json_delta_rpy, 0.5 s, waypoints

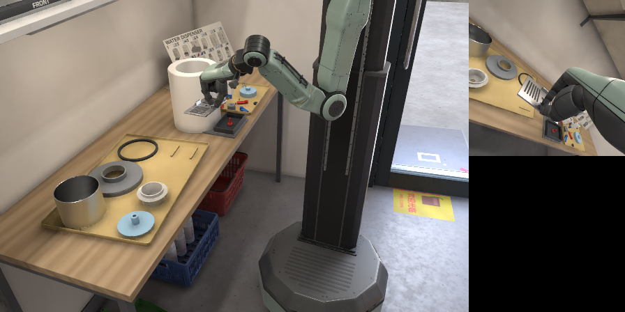R 273 -364 1103, -20 -18 -96, -11 -97 21, 0, tips 20 47 149, 22 67 150, 8 54 76, -13 51 67. Base. Camera 1342 201 1683, -76 -35 -55, -40 91 -4

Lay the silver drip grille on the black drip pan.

{"arm": {"position": {"x": -0.7, "y": 0.2, "z": 0.5}, "rotation": {"roll": -0.1, "pitch": -0.1, "yaw": 0.0}, "thumb": {"thumb_x": 2.2, "thumb_y": 8.0, "thumb_z": -2.2}, "index": {"index_x": 0.8, "index_y": -7.1, "index_z": -2.1}, "middle": {"middle_x": 0.0, "middle_y": 0.0, "middle_z": -0.2}, "ring": {"ring_x": 0.1, "ring_y": -0.8, "ring_z": 0.6}}, "base": {"forward": -133.4, "left": 3.0, "turn_left": -2.5}}
